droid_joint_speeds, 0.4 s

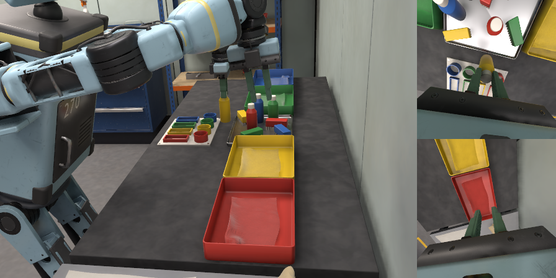R joints 118 17 -85 65 -90 98 -40, 604 -116 321, 13 -1 -99, 99 -4 13, 24. L joints 90 69 -73 102 84 -93 31, 455 415 163, 0 1 -100, -3 -100 -1, 23. Torso joints 474. Base. Camera 632 -1043 618, -16 91 -39, 99 13 -8

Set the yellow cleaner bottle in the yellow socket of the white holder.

[0.00, 0.00, 0.00, 0.00, 0.00, 0.00, 0.00, 0.78, -0.09, 0.28, 0.04, 0.43, 0.05, 0.05, 0.16, 0.84, 0.000, 0.000, 0.000, 0.000]
